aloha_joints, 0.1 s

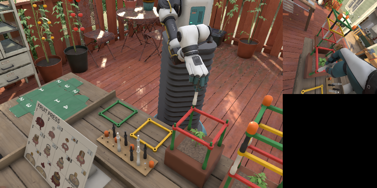R joints 49 -8 91 1 -101 -9, 610 -157 365, 3 1 -100, 97 24 3, 5, tips 15 36 125, 24 56 126, 6 56 125, -10 42 56, -22 42 51. Torso joints 399. Base. Camera 1312 -477 869, -80 9 -59, 11 99 0
[0.852, -0.133, 1.591, 0.018, -1.768, -0.163, 0.05, 0.015, 0.036, 0.125, 0.024, 0.056, 0.126, 0.006, 0.056, 0.125, -0.010, 0.042, 0.056, -0.022, 0.042, 0.051, 0.399, 0.000, 0.000, 0.000]

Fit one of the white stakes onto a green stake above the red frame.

[0.835, -0.134, 1.593, 0.017, -1.753, -0.166, 0.00, 0.016, 0.049, 0.121, 0.022, 0.047, 0.123, 0.006, 0.050, 0.122, -0.011, 0.042, 0.056, -0.021, 0.041, 0.051, 0.399, 0.000, 0.000, 0.000]
